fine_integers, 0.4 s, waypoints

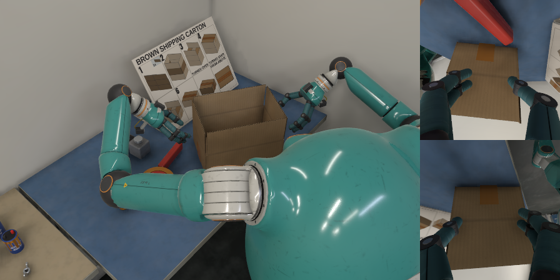R 468 -125 932, -5 75 -66, -100 -5 1, 98, tips 0 -58 145, 12 57 147, -12 57 147. L 489 236 946, -7 -73 -68, 100 -4 -6, 63, tips 0 41 146, 12 -39 146, -12 -40 147. Base. Camera -433 412 1786, 70 -20 -69, -28 -96 0
46792,-12471,93235,-17733,16840,8053,9835,0,-5843,14525,1151,5703,14673,-1152,5701,14666,48934,23583,94602,17710,17469,-8301,6299,0,4056,14575,1152,-3919,14645,-1151,-3987,14680,0,0,0

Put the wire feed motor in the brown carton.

46819,-13403,97263,-15164,20893,9140,10036,0,-5910,14513,1152,5774,14660,-1152,5768,14654,50167,27697,97497,13500,22711,-8448,6445,0,4136,14578,1152,-4005,14646,-1151,-4041,14682,-6,13,0
